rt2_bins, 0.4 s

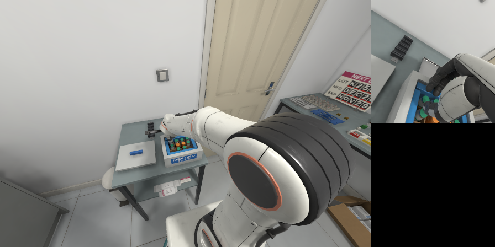R 568 86 113, 6 -1 -100, 98 -17 6, 23, tips 22 44 177, 33 89 178, 9 89 177, -14 59 90, -31 56 82. Base. Camera 23 135 710, 73 -20 -65, -26 -97 0

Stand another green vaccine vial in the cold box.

0 126 117 131 128 128 128 211 128 128 128 128 128 128 128 128 128 128 127 130 128 128 128 128 128 128
